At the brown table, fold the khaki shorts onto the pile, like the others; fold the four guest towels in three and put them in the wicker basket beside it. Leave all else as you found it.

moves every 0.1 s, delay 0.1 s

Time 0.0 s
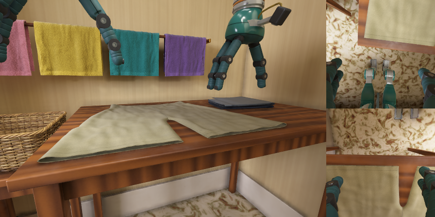C512 R545504338499600500407499462126t500425646i512574647m488574647e611464306 L464493306500600500592500538126t500575645i512426647m488426647e401448269 E477512

hold
E510500
E533500
E567500
E599501
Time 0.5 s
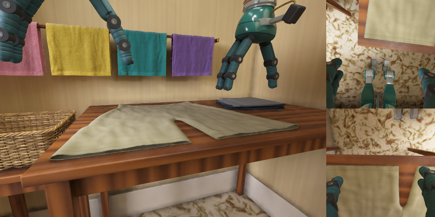C512 R553504334499600500405499469126t500425646i512574647m488574647e616464298 L470493309500600500595500532126t500575645i512426647m488426647e405448276 E481512

E621501
E627501
E617501
E592500
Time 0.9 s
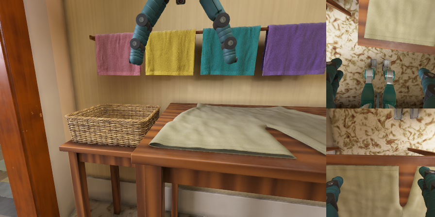C512 R598504295499600500402499519126t500425646i512574647m488574647e636464233 L513493313500600500598500482126t500575645i512426647m488426647e440448316 E510512

E557500
hold
hold
hold
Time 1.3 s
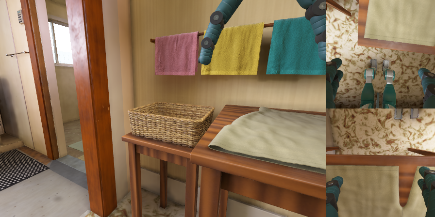C512 R612504268500600501410499543126t500425646i512574647m488574647e634464199 L534493306500600500591500458126t500575645i512426647m488426647e465448328 E525512

hold
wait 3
R500495500e500497500 L500495500e501500500
R500488500e499491500 L500488500e502495499
R500480500501500500500e499485500 L500480499501500499500e500489498
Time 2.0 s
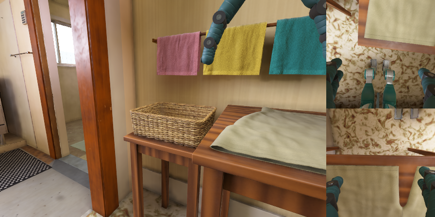C512 R612504268500600501410499543126t500425646i512574647m488574647e633464198 L535493306499600500590501457126t500575645i512426647m488426647e465448328 E525512

R500475500e498482500 L500474499e500482496
R500470499501500499500e498478500 L500470499501500500500e500477494
R500475499e498479499 L500475500e499478494
R500479500e498481500 L500479500e498480494
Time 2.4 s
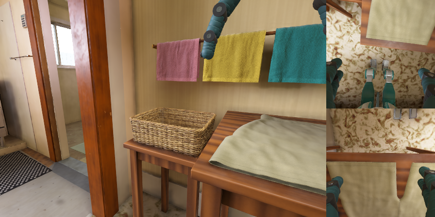C512 R612501267500600502410499543126t500425646i512574647m488574647e632465197 L534490305500600501591500457126t500575645i512426647m488426647e465450325 E525512

R500480500500500500500e497481499 L500480500501500500500e498479493
R500478500e496478498 L500478499e497476492
R499479499e496479498 L499479499e496477491
R500479499e495480498 L499480500e496477490
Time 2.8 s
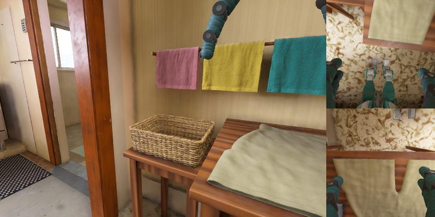C512 R611502265501600503410499543126t500425646i512574647m488574647e630467195 L534491303500600502591501458126t500575645i512426647m488426647e464451321 E525512

R500480500e495480497 L500479500e496476488
R500482500e494481497 L500482500e496478487
R500484500e493483498 L501484500e496480485
R500489500e491485498 L501489501499500500500e497483483
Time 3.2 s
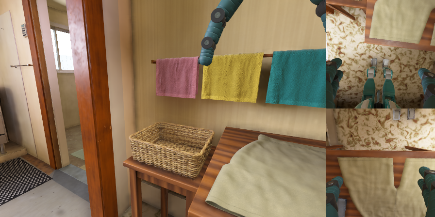C512 R610505264500600503410499544126t500425646i512574647m488574647e627470193 L533494302500600502591501458126t500575645i512426647m488426647e461453315 E525512

R501498501498500501500e492491499 L501498502498500500500e497490485
R501505501 L501505502498500501500e499499493
L500506502
hold
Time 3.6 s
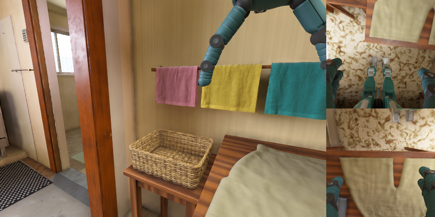C512 R610513264499600501410499543126t500425646i512574647m488574647e624476193 L533502302500600500591500457126t500575645i512426647m488426647e461458308 E525512

R500495500
hold
E495501
E476504
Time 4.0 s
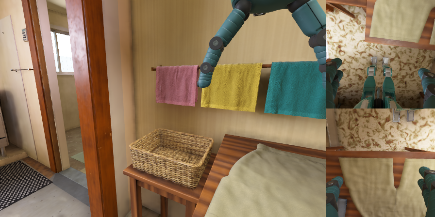C512 R610513264499600501410499543126t500425646i512574647m488574647e624476193 L533502302499600500591501458126t500575645i512426647m488426647e461458309 E525512

E445508
E411513
E383517
E367519
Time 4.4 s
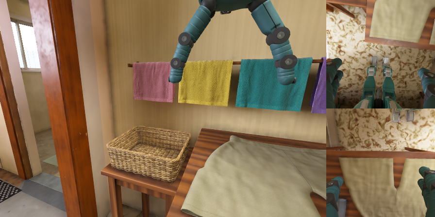C514 R601512284499600501403499526126t500425646i512574647m488574647e628475216 L518501307499600500597501475126t500575645i512426647m488426647e446457300 E514514

E365520
E378518
E404514
E440508
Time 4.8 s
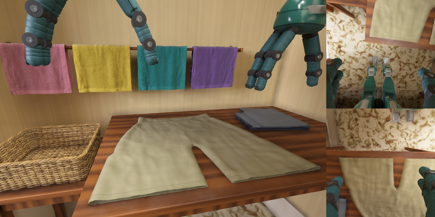C518 R555510329499600500404499470126t500425646i512574647m488574647e614473287 L472499305500600499595501531126t500575645i512426647m488426647e415455260 E482518

hold
hold
hold
hold
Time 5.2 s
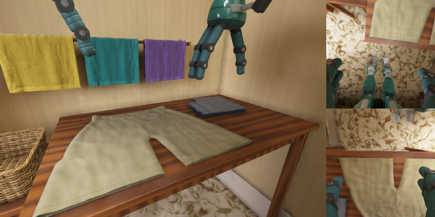C520 R533510338499600500413499451126t500425646i512574647m488574647e599472309 L457499297500600499587501549126t500575645i512426647m488426647e410454242 E470520

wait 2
B501500499
B506504490
B517510474
B529516457
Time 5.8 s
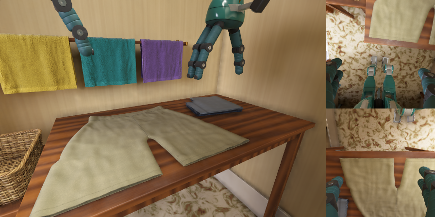C520 R532510338499600500413499451126t500425646i512574647m488574647e598472310 L456498297499600500587501550126t500575645i512426647m488426647e409454241 E470520

B536519447
L497502503 B535519447
B527515458
B514508477
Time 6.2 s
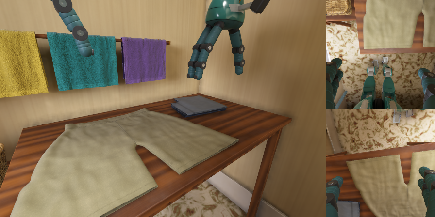C520 R532510338499600500413499451126t500425646i512574647m488574647e600472309 L456499297500600499587501550126t500575645i512426647m488426647e411454239 E470520

hold
B500499500
B500500499
B502501497
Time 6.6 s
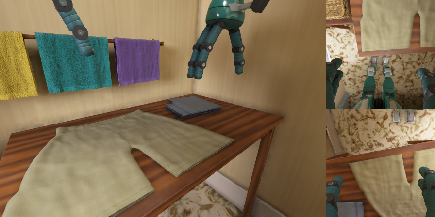C520 R532509338499600500413499451126t500425646i512574647m488574647e598472310 L457498297499600500587501550126t500575645i512426647m488426647e409454242 E470520

B504502495
B505503493
B505503492
B505503492
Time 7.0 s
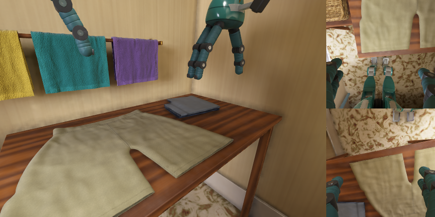C520 R532510338499600500413499451126t500425646i512574647m488574647e599472309 L457499297500600499587501550126t500575645i512426647m488426647e410454241 E470520

B506504491
B507504490
B507504489
B508505488
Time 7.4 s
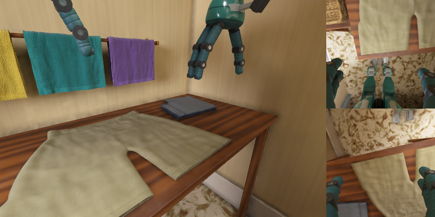C520 R532509338499600500413499451126t500425646i512574647m488574647e599472309 L457499297500600500587501550126t500575645i512426647m488426647e410454241 E470520

B508505487
B509505486
B509505486
B509505486
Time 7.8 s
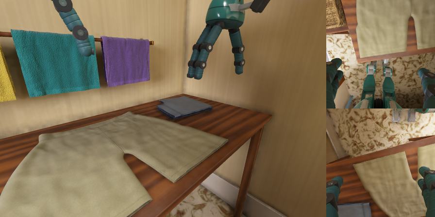C520 R532509338499600500413499451126t500425646i512574647m488574647e599472309 L457498297500600500587501550126t500575645i512426647m488426647e410454241 E470520

B509505486
B509505486
B509506486
B509506485
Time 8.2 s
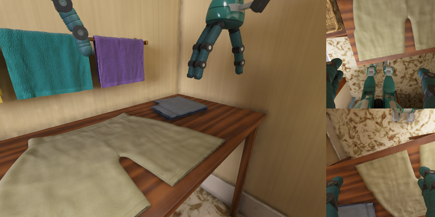C520 R532509338499600500413499451126t500425646i512574647m488574647e599472309 L457498297500600499587501550126t500575645i512426647m488426647e410454242 E470520

B509505485
B509505486
B509505487
B509505487
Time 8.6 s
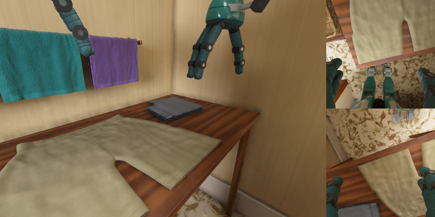C520 R532510338499600500413499451126t500425646i512574647m488574647e599472309 L457498297500600499587501550126t500575645i512426647m488426647e410454241 E470520

B508505488
B507504489
B507504489
B507504490
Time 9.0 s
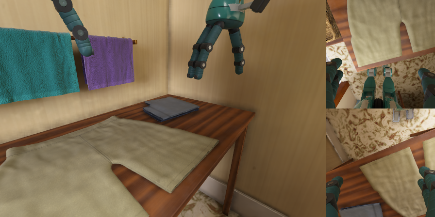C520 R532509338499600500413499451126t500425646i512574647m488574647e599472309 L457499297500600499587501550126t500575645i512426647m488426647e410454241 E470520

B506504491
R499500500 B505503492
B504502493
B503502494
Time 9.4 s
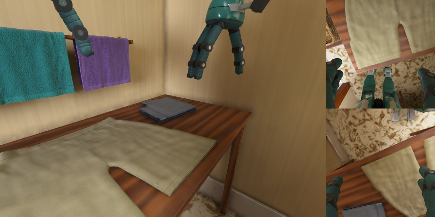C520 R532509338499600500413499451126t500425646i512574647m488574647e599472309 L457499297500600499587501550126t500575645i512426647m488426647e410454241 E470520

B503502495
hold
B501501498
hold
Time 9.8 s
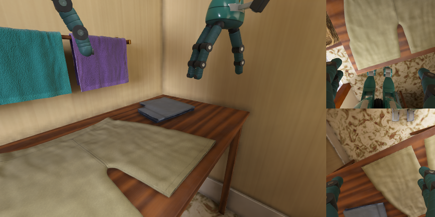C520 R532509338499600500413499451126t500425646i512574647m488574647e599472309 L457499297500600499587501550126t500575645i512426647m488426647e410454242 E470520

hold
hold
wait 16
R500504500 L500505501
R499514501498500499500e500510505 L499514501498500499500e494516508
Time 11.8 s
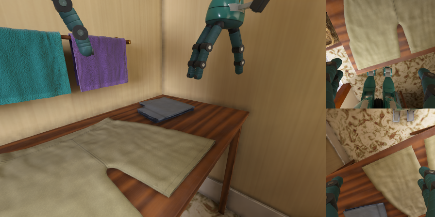C520 R532509338499600500413499451126t500425646i512574647m488574647e599472309 L457498297500600500587501550126t500575645i512426647m488426647e410454242 E470520

R499525501e500519510 L499524501e488529515
R499531501498500499500e502526511 L498531502498500499500e484538517
R499524501e504523508 L500524501e487533514
R500520499e504521506 L501519499e490529512
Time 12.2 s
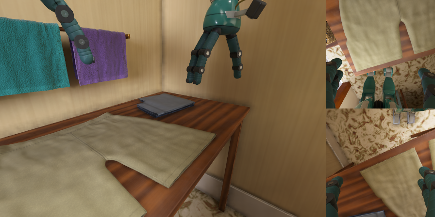C520 R532512339501600497413499451126t500425646i512574647m488574647e599471312 L456501298501600496587501550126t500575645i512426647m488426647e405457247 E470520

R501519498e503521505 L501519498e492529511
R501515500501500501500e503519504 L500516499501500501500e494526509
R500514500e503518503 L500514500e495524508
R500513499501500500500e501518503 L501512499501500501500e497524508
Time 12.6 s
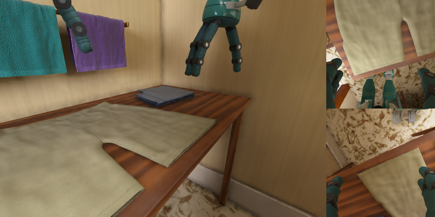C520 R531508340500600498413499451126t500425646i512574647m488574647e600468316 L455497299501600498587501550126t500575645i512426647m488426647e401457253 E470520

R500508500501500500500e501515503 L501508498e498520507
R500500500501500501500e501508501 L501501499501500500500e499509504
Le500504502
hold
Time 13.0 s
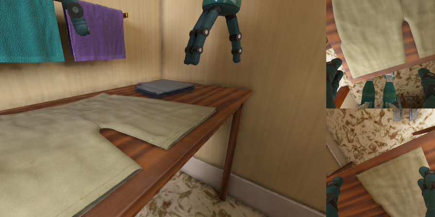C520 R531503341499600500413499451126t500425646i512574647m488574647e600465318 L455492300500600499587501550126t500575645i512426647m488426647e399456257 E470520

hold
hold
E502501
E519505
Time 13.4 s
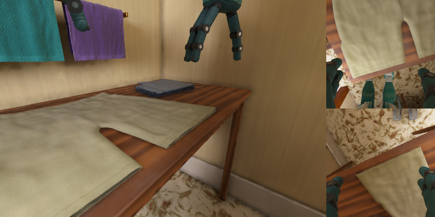C520 R531501341499600500413499451126t500425646i512574647m488574647e600465318 L455490300500600499587500550126t500575645i512426647m488426647e400456257 E470520

E549513
E582522
E607528
E614530
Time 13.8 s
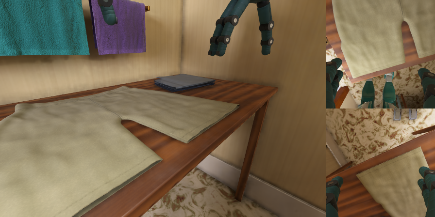C522 R549500334499600500406499466126t500425646i512574647m488574647e613464300 L468489306500600499594500535126t500575645i512426647m488426647e406455273 E479522

E602527
E572519
hold
hold
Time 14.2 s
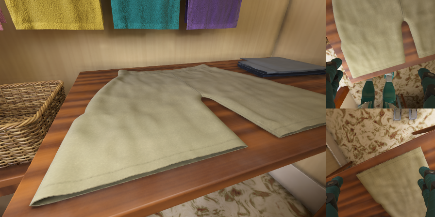C529 R591498303499600500400499510126t500425646i512574647m488574647e634461245 L505487312500600499600500491126t500575645i512426647m488426647e435452309 E505529

hold
hold
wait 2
Rt500501500i500499500m500499500 Lt500499500i500501500m500501500
R497501501500497500500t500509500i500491500m500491500 L498501503501500500500t500491500i500509500m500509500e496496499
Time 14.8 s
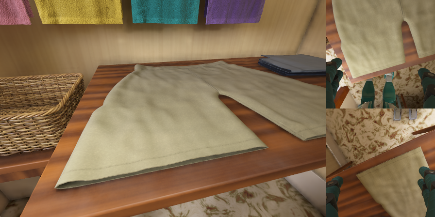C530 R595497297499600500401499516126t500425646i512574647m488574647e635461237 L510486312500600499599500485126t500575645i512426647m488426647e440452312 E508530

R494501501500494500500t500512500i500488500m500488500e499497503 L496503507t500488500i500512500m500512500e495495499
R492502501500492500500t500511500i500489500m500489500e499494503 L495504509501500500500t500489500i500511500m500511500e493495499
R491502501500490500500t500508499i500490499m500490499e498498504 L494505510501500500500t500492500i500511500m500511500e491495499
R490501501500489500500t500507500i500489500m500489500e497501508 L494504512502500499500t500493500i500511500m500511500e491492498
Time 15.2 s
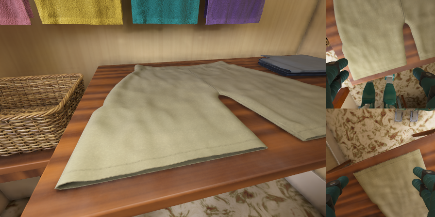C530 R593498298499600500400499508109t500436646i512562647m488562647e634459238 L509488314499600500599501485110t500564646i512437647m488437647e438450312 E508530

R489502501500489500500t500506500i500489500m500489500e498500507 L493506514502500499500t500494500i500511500m500511500e489490497
R488503502500488500500t500506500i500488500m500488500e497497507 L492507514502500500500t500494500i500511500m500511500e489494498
R488502502500487500500t500507500i500489500m500489500 L492505515503500500500t500494500i500511500m500511500
R487503502500486500500t500508500i500489500m500489500 L492506516t500493500i500511500m500511500
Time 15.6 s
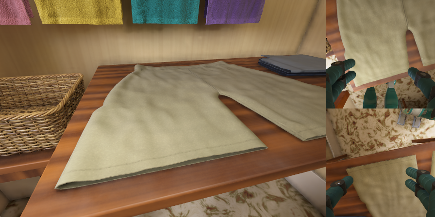C530 R588499298499600500400499491088t500444646i512549647m488549647e633459241 L506490320500600503599501486089t500556646i512450647m488450647e433447311 E508530

R486503502500485500500t500508500i500490500m500490500 L491507517502500500500t500492500i500511500m500511500
R485503503500485500500t500509500i500495500m500495500e497501509 L490508518503500499500t500491500i500505500m500505500
R485503502500484500500t500509500i500496500m500496500e495496510 L490508518503500499500t500491500i500505500m500505500
R484503502500484500500t500509500e495499511 L490508519503500500500t500491500
